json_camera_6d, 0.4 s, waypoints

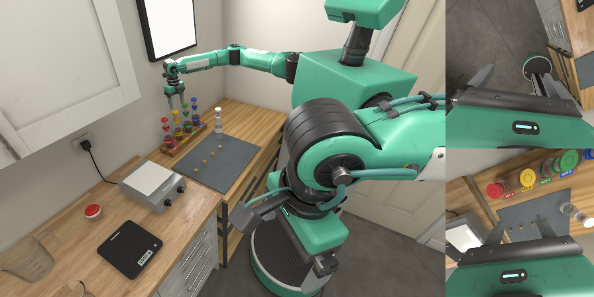R -262 -254 1247, 1 77 64, 63 -50 59, 70. L 103 155 350, 1 77 64, -30 -60 74, 110. Base. Camera 932, -1 -77 -64
{"right": {"position": [-0.262, -0.254, 1.247], "rotation": [-0.774, -0.399, 0.492, 0.634, -0.495, 0.594], "gripper": 0.070}, "left": {"position": [0.103, 0.155, 0.350], "rotation": [-0.953, 0.200, -0.228, -0.303, -0.604, 0.737], "gripper": 0.110}, "base": [0.000, 0.000, 0.000]}

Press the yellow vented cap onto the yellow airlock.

{"right": {"position": [-0.259, -0.251, 1.242], "rotation": [-0.774, -0.396, 0.494, 0.633, -0.494, 0.596], "gripper": 0.070}, "left": {"position": [0.104, 0.155, 0.350], "rotation": [-0.953, 0.200, -0.228, -0.303, -0.603, 0.738], "gripper": 0.110}, "base": [0.000, 0.000, 0.000]}
